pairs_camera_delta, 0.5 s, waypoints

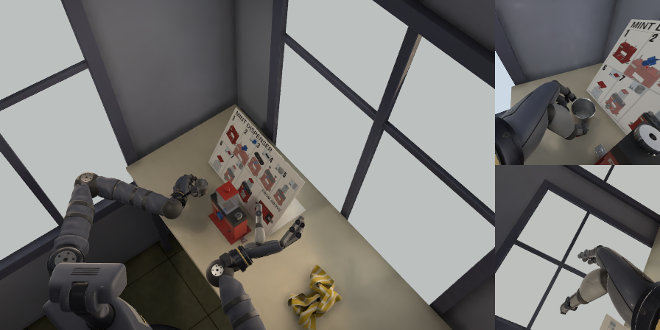R 86 132 1261, 31 -90 30, 95 27 -17, 96, tips 15 -12 123, 21 106 124, 4 106 125, -13 107 122, -28 104 102. L -187 83 1827, 55 13 83, 41 82 -40, 30, tips 15 -16 124, 14 -75 126, 6 -45 63, -10 -42 56, -22 -42 51. Base. Camera 1686, 0 -54 -84

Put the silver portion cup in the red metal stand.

R: position x=+0 y=+0 z=+0 | L: position x=+19 y=+146 z=-66 rotation rx=+0.1 ry=+0.8 rz=+1.9 grip=-15 thumb thumb_x=+1 thumb_y=-15 thumb_z=-2 index index_x=+2 index_y=+15 index_z=-2 middle middle_x=+0 middle_y=+0 middle_z=+0 ring ring_x=+0 ring_y=+0 ring_z=+1 little little_x=+0 little_y=+0 little_z=+0 | base forward=+0 left=+0 turn_left=+0.0
